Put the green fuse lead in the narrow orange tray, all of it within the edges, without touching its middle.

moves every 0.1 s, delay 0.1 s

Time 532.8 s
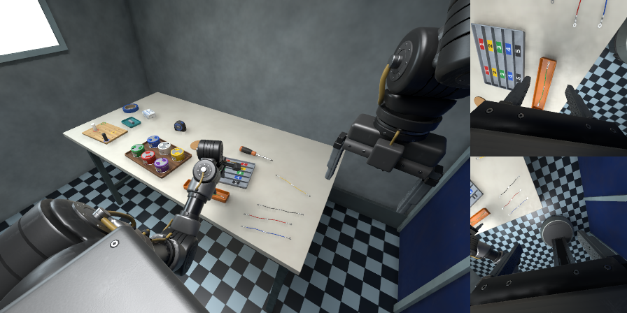C539 R558573313500600500577500436110e569481248 L484660397505598522462522410069e460640318

hold
hold
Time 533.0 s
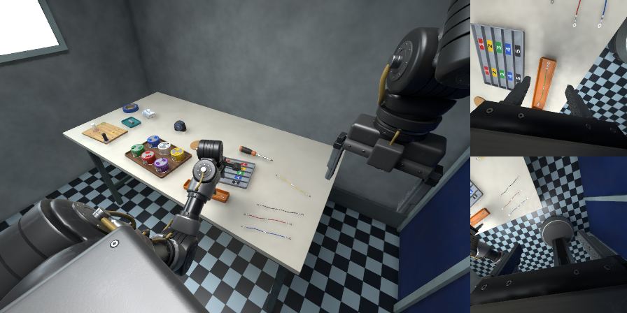C539 R558573313500600500577500436110e569481247 L483660396505598521462522410069e460640318

hold
hold
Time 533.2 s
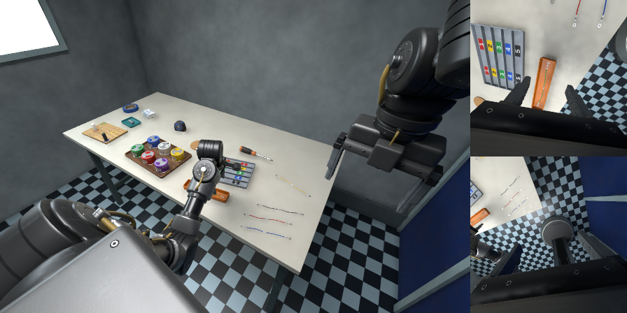C539 R558573313500600500577500436110e569481247 L483660397505598521462522410069e460640318

hold
hold
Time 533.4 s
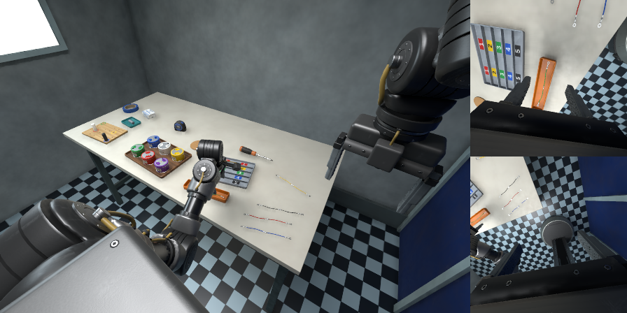C539 R558573313500600500577500436110e569481247 L483660397505598521462522410069e460640318

hold
hold
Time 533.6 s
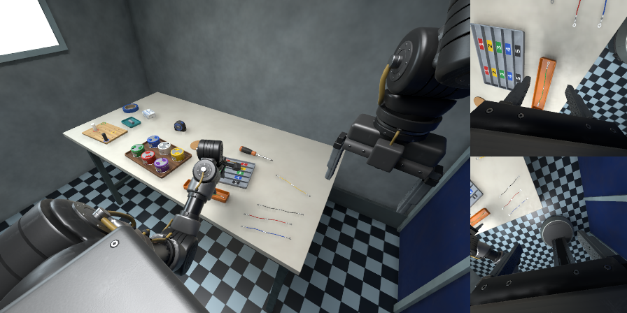C539 R558573313500600500577500436110e569481247 L483660397505598521462521410069e460640318

done
